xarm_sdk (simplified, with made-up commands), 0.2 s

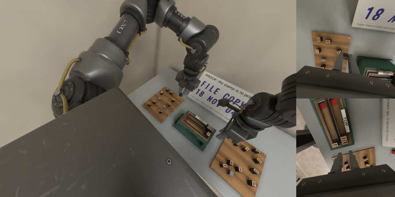R 415 -47 124, 0 0 -100, 100 4 0, 21. L 485 211 107, 1 0 -100, -3 -100 0, 17. Base. Camera 97 57 550, 38 45 -81, 77 -64 0
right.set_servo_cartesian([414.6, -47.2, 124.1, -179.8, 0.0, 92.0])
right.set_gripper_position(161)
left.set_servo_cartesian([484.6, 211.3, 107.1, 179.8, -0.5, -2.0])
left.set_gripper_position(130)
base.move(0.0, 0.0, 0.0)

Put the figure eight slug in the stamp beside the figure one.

right.set_servo_cartesian([442.0, -83.2, 111.0, -179.7, 0.0, 88.5])
left.set_servo_cartesian([459.0, 157.1, 128.0, 180.2, -0.1, 20.0])
left.set_gripper_position(0)
